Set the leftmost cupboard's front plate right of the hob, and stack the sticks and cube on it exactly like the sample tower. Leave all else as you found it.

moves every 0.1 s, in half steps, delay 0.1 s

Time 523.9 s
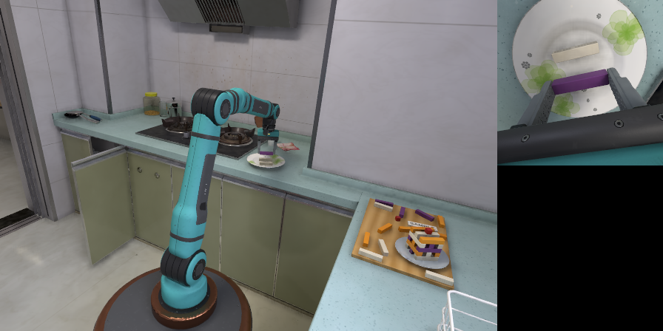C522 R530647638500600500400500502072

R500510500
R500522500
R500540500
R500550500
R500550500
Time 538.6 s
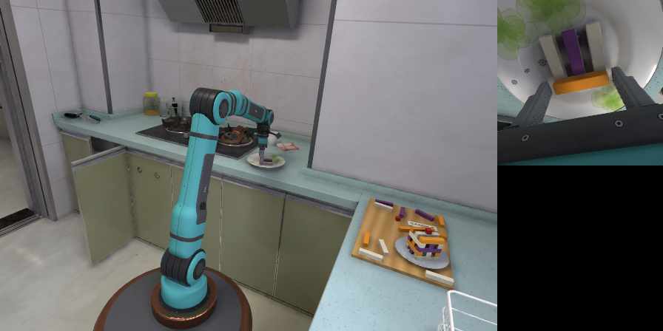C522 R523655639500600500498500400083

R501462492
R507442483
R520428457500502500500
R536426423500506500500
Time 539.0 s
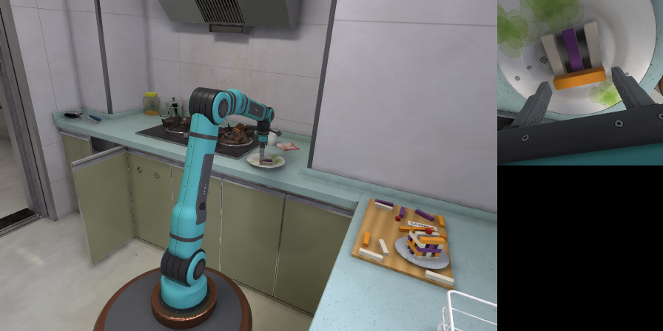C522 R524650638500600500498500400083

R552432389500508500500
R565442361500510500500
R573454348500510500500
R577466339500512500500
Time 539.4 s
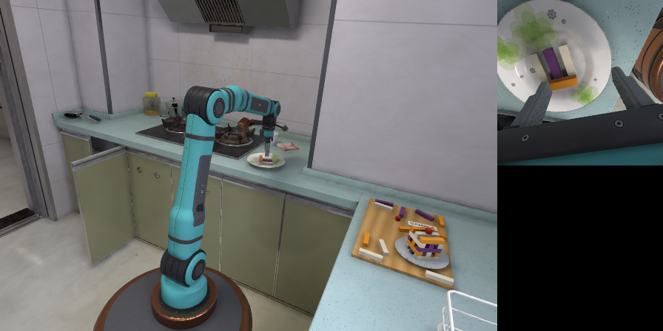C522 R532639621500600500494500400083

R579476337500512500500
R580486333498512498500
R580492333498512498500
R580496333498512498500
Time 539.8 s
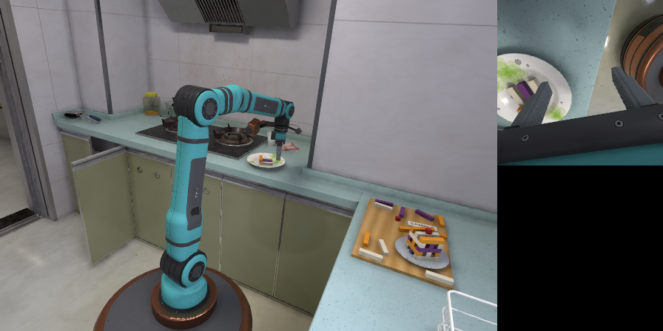C522 R544636595499600501488500401083

R578498333498514500500
R578498331498514500500
R578500331498514500500
R580498331498512498500
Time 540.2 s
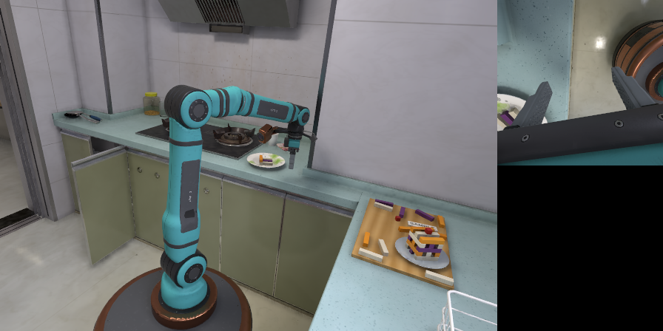C522 R557636569499600501481500402083

R580498333498512498500
R580498333498512498500
R580498333498512500500
R578500331498512500500
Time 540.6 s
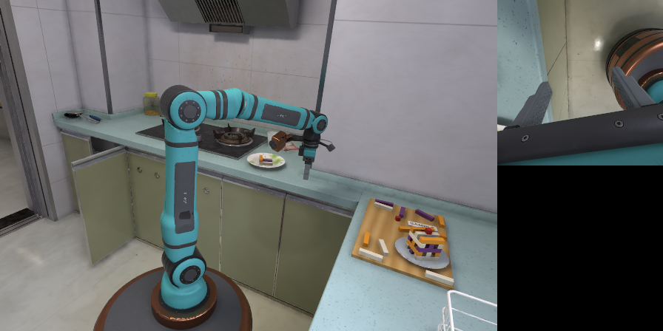C522 R568636546500600501475501403083

R580500331498512500500
R580500331496512499500
R580500333496514499500
R580504333496514499500
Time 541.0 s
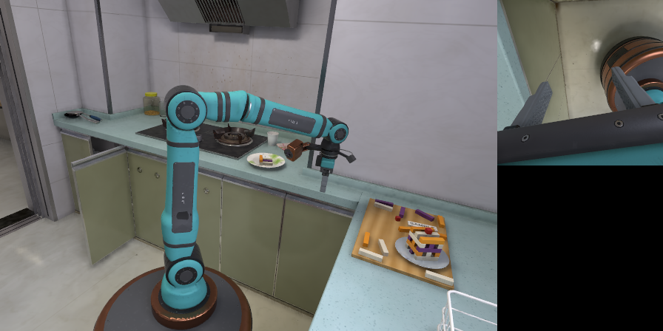C522 R580636520499600501469501405083

R578512333498514498500
R578520333498512498500
R577528341498512498500
R570534352498510500500
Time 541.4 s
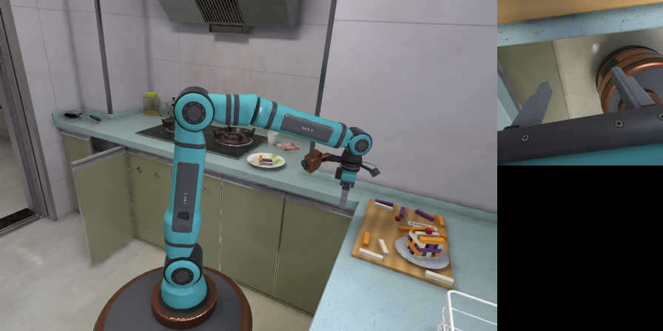C522 R594638491500600501462501408083

R561536373498510500500
R548532399
R533524427498506500500
R520514453
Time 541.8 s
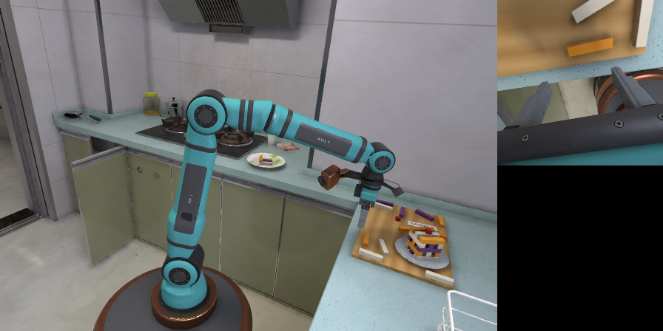C522 R603643471500600501457501410083

R511508473
R504502487
hold
hold
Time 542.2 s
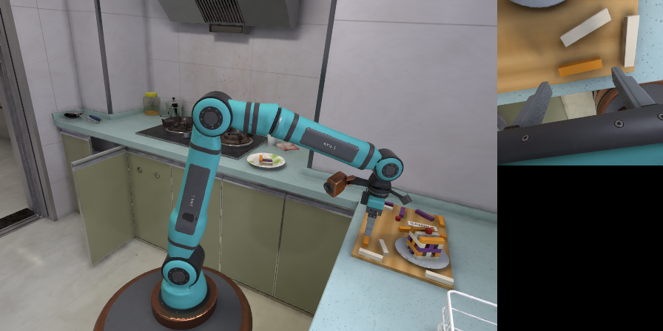C522 R606645467500600500456500410083

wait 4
R496496499
hold
hold
R498514502
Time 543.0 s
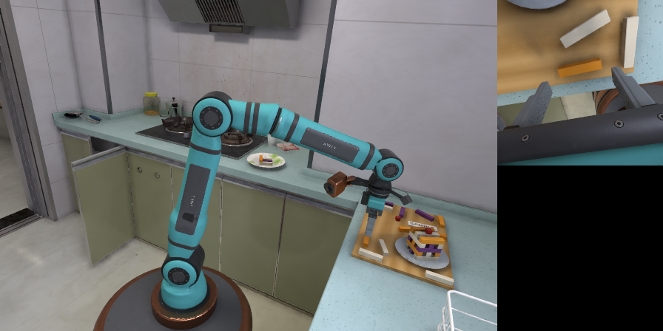C522 R605645467500600500456500410083

R498530502
R498550500
R498558500
R498552498
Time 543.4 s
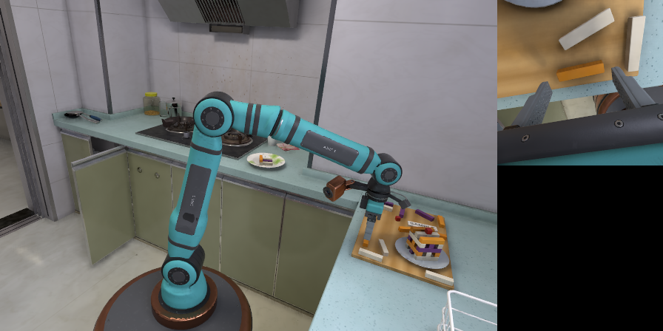C522 R606650467500600500456500410083

R498540500
R498520500
hold
hold
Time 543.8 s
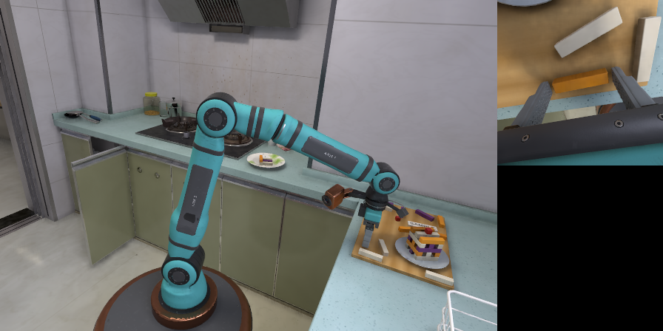C522 R606657467500600500456500410083

R498498500500500500497
R498498500500500500496
R498498500500500500497
hold
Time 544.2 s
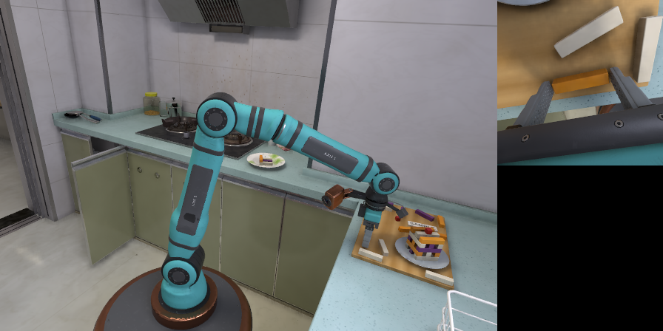C522 R606657467499600500456500410077

R498496498500500498497
hold
R498496498500500498497
R496498499500500500500
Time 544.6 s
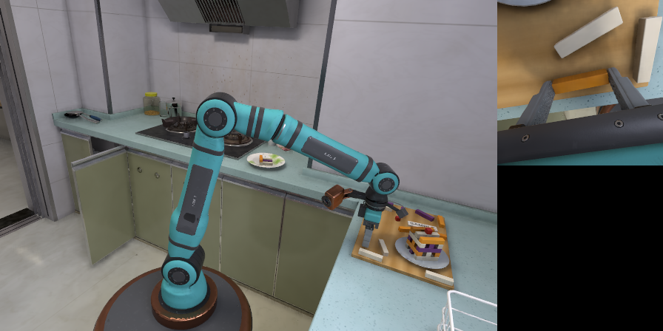C522 R606657467500600500456500410072

R498498500500500500497
hold
R498496500
R498482500
R498466500
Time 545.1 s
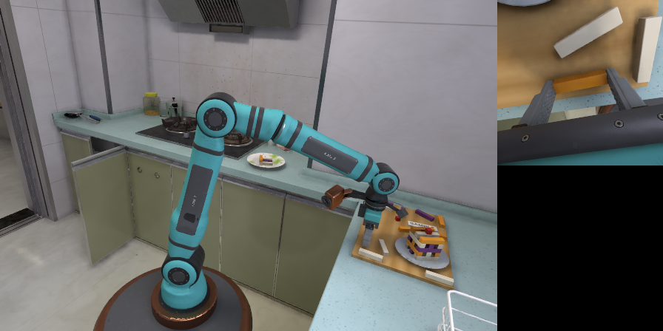C522 R606657467500600500456500410070

R498452500500500500497
R496450499500500500508
R498462500
hold
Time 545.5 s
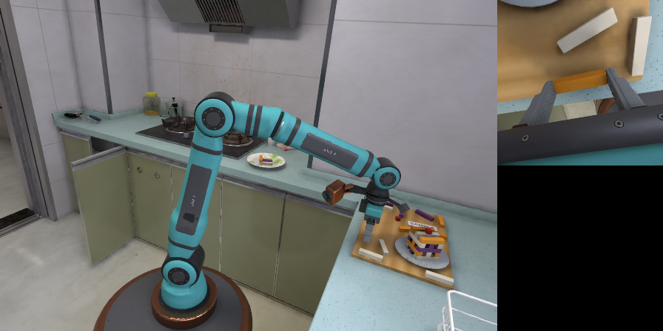C522 R606650467500600500456500410069

hold
hold
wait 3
R490490512
R478480531500498500500
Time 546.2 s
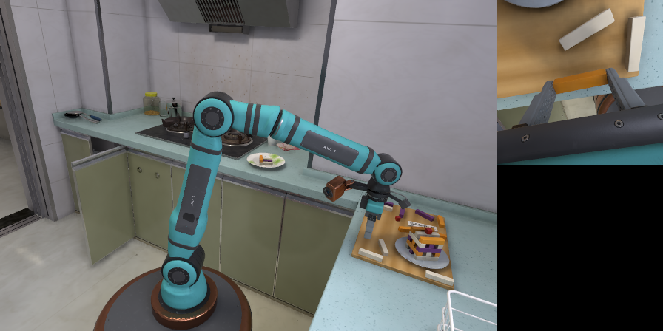C522 R606649467500600500456500410069

R458462566500494500500
R441448595500492500500
R426442623500490500500
R419442638500490500500
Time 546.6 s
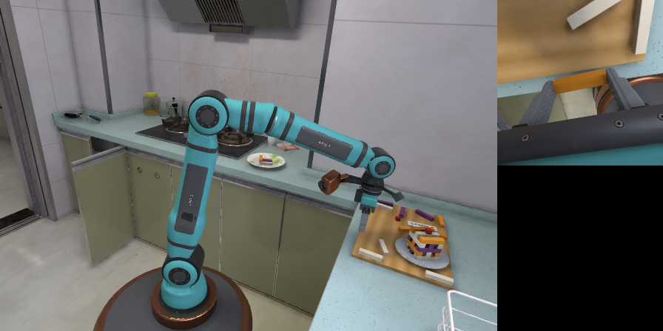C522 R600644477500600499459499409069

R417454648502488500500
R417464652502488500500
R418478656502488500500
R418486656502488500500
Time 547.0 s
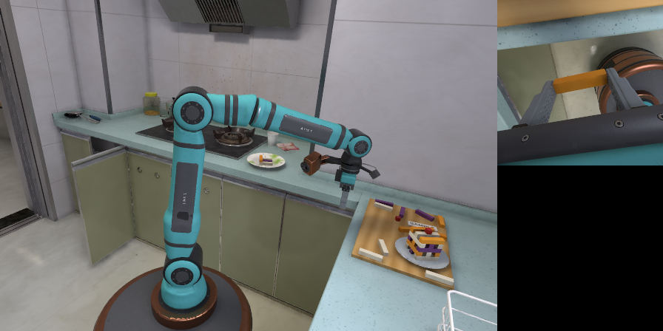C522 R587637500500600499464499407069

R420492659502488500500
R422496659502486500500
R423496659502486500500
R425498662502488500500
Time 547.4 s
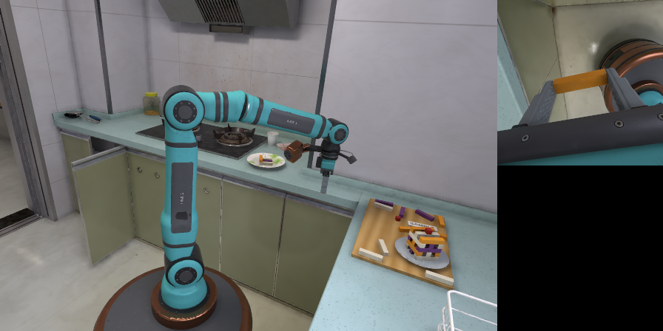C522 R575636525500600499470499404069

R425498662502488500500
R427498662502488500500
R431498663502488502500
R433498663502488502500
